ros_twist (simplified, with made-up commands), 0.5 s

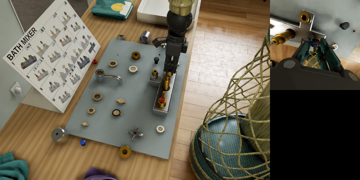R 497 -167 92, 0 0 -100, -53 -85 0, 24. Camera 845 462 797, -18 -60 -78, -96 29 0

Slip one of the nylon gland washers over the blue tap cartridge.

twist: {linear: {x: 0.000, y: 0.000, z: 0.056}, angular: {x: 0.00, y: 0.00, z: 0.00}}
gripper: {position: 0.024}
